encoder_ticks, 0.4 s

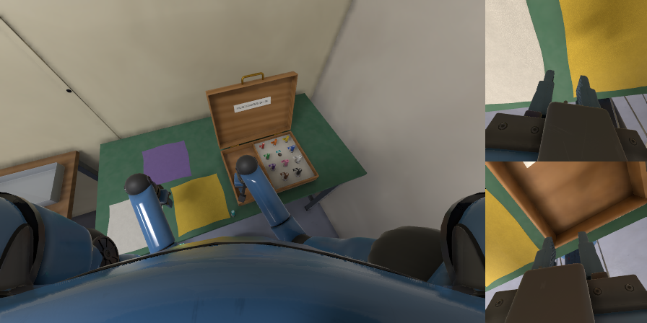R joints -33 3 107 0 -110 34, 384 -14 117, 0 -1 -100, -1 -100 1, 35. L joints 27 -13 123 0 -110 -28, 314 337 117, 0 -1 -100, -1 -100 1, 35. Torso joints 815. Base. Head 0 60. Camera 95 2 874, 50 0 -87, 0 -100 0
1667,2079,3263,2044,798,2432,35,2360,1897,3449,2051,796,1734,35,815,0,0,2048,2048,2733

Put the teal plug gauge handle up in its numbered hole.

1671,2078,3263,2046,799,2429,35,2355,1897,3450,2050,796,1738,35,815,-9,27,2033,2048,2733
